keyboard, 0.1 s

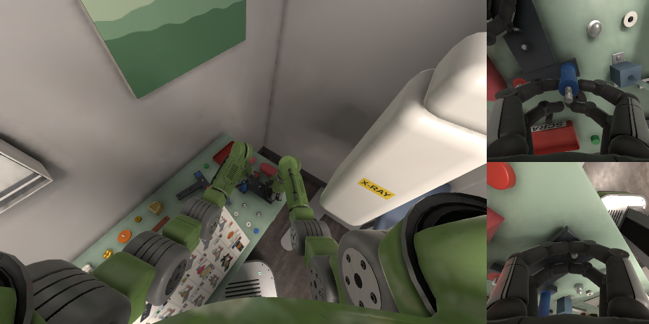R 142 866 382, -21 97 -10, 18 -6 -98, 0, tips 18 -4 127, 18 6 128, -18 6 129, -18 -5 130. L -8 815 433, 0 100 0, -84 0 -55, 20, tips 18 19 130, 18 -18 130, -18 -13 128, -18 12 128. Base. Head -7 56. Camera 1683, 0 83 56, 100 0 0

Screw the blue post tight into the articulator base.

L> d4 w1 e12 x16 thumb 0 -1 0 index 0 1 0 middle 0 1 0
